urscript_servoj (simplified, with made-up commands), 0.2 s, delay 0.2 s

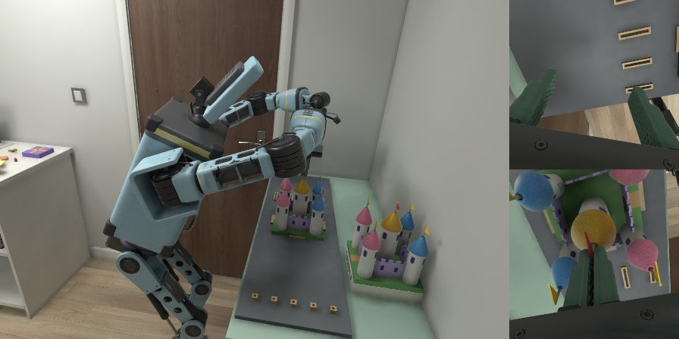R joints 134 9 -90 81 109 -96 -5, 487 9 1102, 0 -1 -100, -98 20 0, 2. L joints 139 39 -101 75 -73 99 0, 577 286 1115, 0 0 -100, -58 -82 0, 74. Torso joints 425. Base. Camera 258 -1063 1570, 4 92 -40, 100 -2 5
right: servoj([2.3449, 0.1512, -1.5760, 1.4147, 1.8988, -1.6772, -0.0899])
right: rq_move(249)
left: servoj([2.4224, 0.6793, -1.7663, 1.3064, -1.2732, 1.7230, 0.0041])
left: rq_move(83)
set_torso([0.425])
set_base([0.000, 0.000, 0.0000])

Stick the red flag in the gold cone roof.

right: rq_move(210)
